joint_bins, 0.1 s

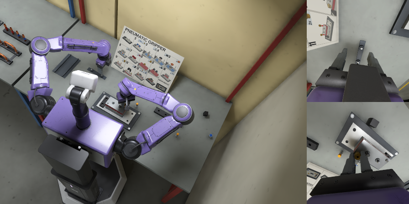R joints 122 37 69 130 84 88 -161, 338 -78 117, 0 0 -100, -66 75 0, 19. L joints 119 35 55 97 -44 -84 -20, 520 160 84, 0 0 -100, -100 10 0, 65. Torso joints 690. Base. Camera -320 -342 1547, 46 8 -88, 40 -91 13

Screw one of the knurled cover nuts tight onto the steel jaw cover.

127 128 129 128 127 129 166 0 128 128 128 128 128 128 128 176 128 128 128 128
